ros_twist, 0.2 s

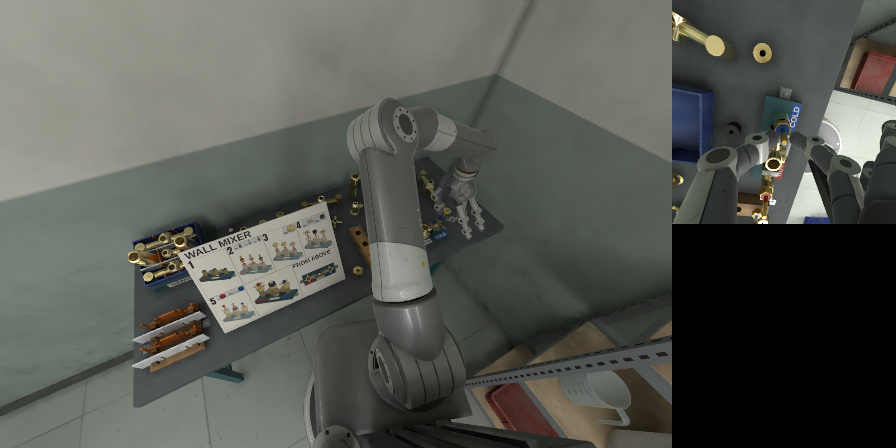R 521 -318 125, -5 -2 -100, -88 -47 6, 14, tips 0 -20 176, 30 123 158, 0 18 178, -30 119 162. Camera 13 147 819, 59 -8 -80, -13 -99 0

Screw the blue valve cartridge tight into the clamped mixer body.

twist: {linear: {x: -0.003, y: -0.001, z: -0.004}, angular: {x: 0.00, y: -0.04, z: 1.90}}
gripper: {position: 0.015}
thumb: {thumb_x: 0.000, thumb_y: 0.000, thumb_z: 0.000}
index: {index_x: 0.000, index_y: 0.000, index_z: 0.000}
middle: {middle_x: 0.000, middle_y: 0.000, middle_z: 0.000}
ring: {ring_x: 0.000, ring_y: 0.007, ring_z: -0.006}
